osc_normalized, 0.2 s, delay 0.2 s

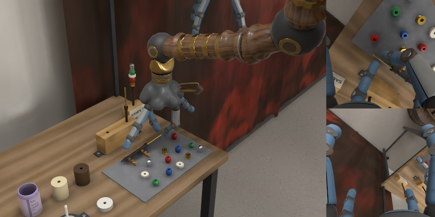R 659 -231 278, 0 0 -100, 0 100 0, 195, tips 0 -110 179, 109 0 179, 0 109 179, -109 0 179. L 573 108 48, 0 0 -100, -100 -5 0, 13, tips 0 16 178, 140 0 163, 0 -17 178, -146 0 158. Camera -237 864 852, 61 -57 -55, -68 -73 0

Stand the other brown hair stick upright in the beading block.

[0.000, 0.000, 0.000, 0.000, 0.000, 0.000, -1.00, 0.000, 0.000, 0.000, 0.000, 0.000, 0.000, 0.000, 0.000, 0.000, 0.000, 0.000, 0.000, 0.037, 0.016, -0.071, 0.002, 0.001, 0.047, 0.87, 0.000, 0.000, 0.000, 0.000, 0.000, 0.000, 0.000, 0.000, 0.000, 0.000, 0.000, 0.000]
